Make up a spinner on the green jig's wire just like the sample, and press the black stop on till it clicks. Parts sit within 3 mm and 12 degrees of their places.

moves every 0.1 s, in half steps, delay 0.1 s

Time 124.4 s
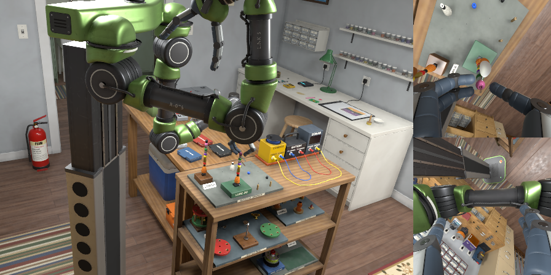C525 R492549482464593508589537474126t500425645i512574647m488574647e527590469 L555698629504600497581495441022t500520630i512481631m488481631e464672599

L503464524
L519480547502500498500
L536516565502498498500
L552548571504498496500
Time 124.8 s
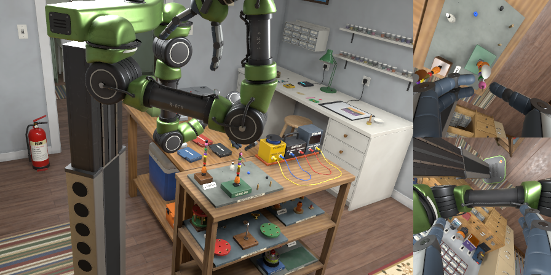C525 R492549482464593508589537474126t500425645i512574647m488574647e527590469 L558694635504600498581495442022t500520630i512481631m488481631e470672603

L564572564
L571582550504498496500
L575586540504498496500
L575588536506496496500
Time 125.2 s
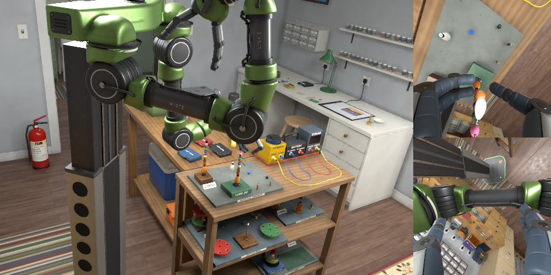C525 R492549483464593508589537474126t500425645i512574647m488574647e527590469 L570708646506600499582495443022t500520630i512481631m488481631e479671608

L573588538
L573588540506496496500
L573586544
L573584544504498494500
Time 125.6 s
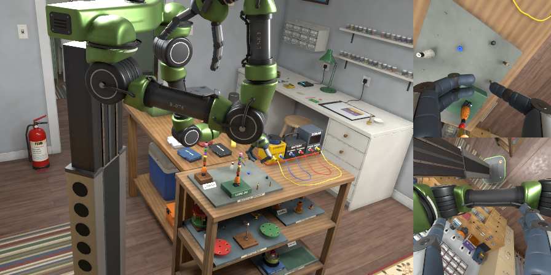C525 R492549482464593508589537474126t500425645i512574647m488574647e527590469 L584723653507600502583495444022t500520630i512481631m488481631e489668614

L571584544504498494500
L565582538
L549572525504498496500
L530558515504498498500
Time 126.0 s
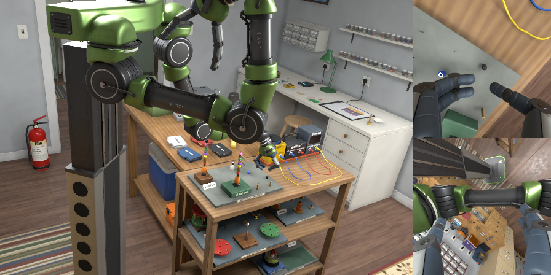C525 R492549483464593508589537474126t500425645i512574647m488574647e527590469 L596738661509600503583495445022t500520630i512481631m488480631e502663622

L510536504
hold
hold
hold
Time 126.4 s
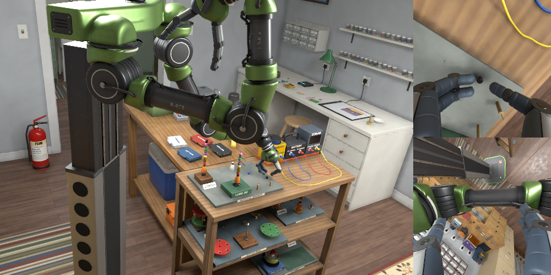C525 R492549482464593508589537474126t500425645i512574647m488574647e527590469 L598742662509600504583495445022t500520630i512481631m488480631e505661624

hold
L496512496
L494526496500500498500
L494534496
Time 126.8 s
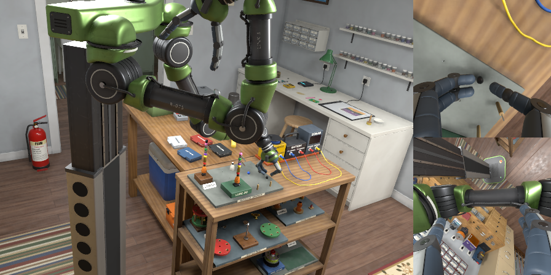C525 R492549482464593508589537474126t500425645i512574647m488574647e527590469 L598745661509599504583495445022t500520630i512481631m488480631e505661624

L494530496
L494518498
hold
L494500496
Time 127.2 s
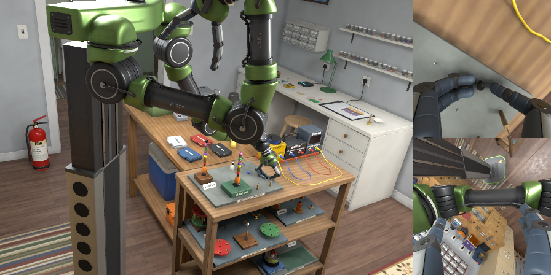C525 R492549482464593508589537474126t500425645i512574647m488574647e527590469 L598749662510599505583494445022t500520630i512481631m488481630e507660625

Lm500500501
hold
Lt500495500i500504500m500503501
Li500505500m500504501
Lt500495500i500505500
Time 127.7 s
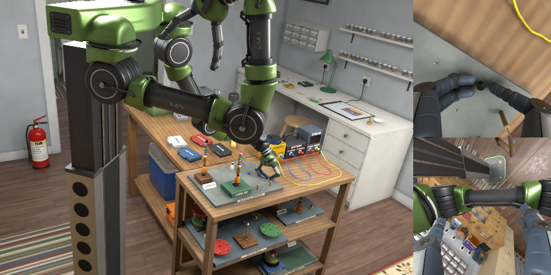C525 R492549482464593508589537474126t500425645i512574647m488574647e527590469 L598749662510599505583494445017t500517630i512483631m488482630e507660625

Lt500495500i500505500m500505501
Lt500495500i500505500
Lt500495500i500505500m500505500
Lt500495500i500505500m500505500
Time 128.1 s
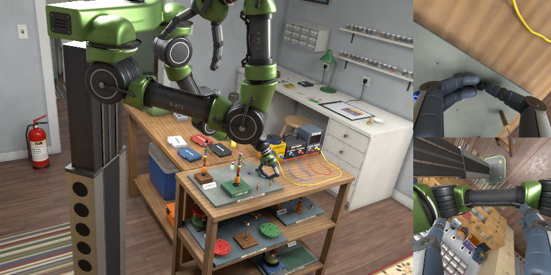C525 R492549482464593508589537474126t500425645i512574647m488574647e527590469 L598749662510599505583494445006t500511630i512489631m488487631e507660625

Lt500495500i500505500m500505500
Lt500500499i500500499m500502500
Lt500498498i500501498m500501499
L492498496i500502498m500502498
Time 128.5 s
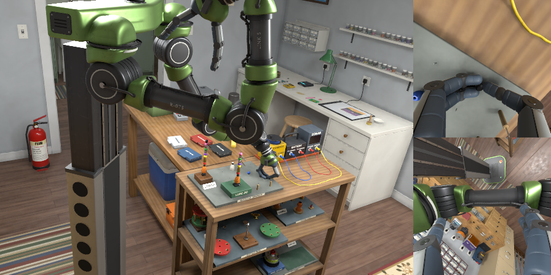C525 R492549482464593508589537474126t500425645i512574647m488574647e527590469 L598749661510599505583494445003t500510629i512491630m488489630e507660625

L492482496t500497498m500501499
L490462494t500498499i500501500
L476436487
L457416479m500501500
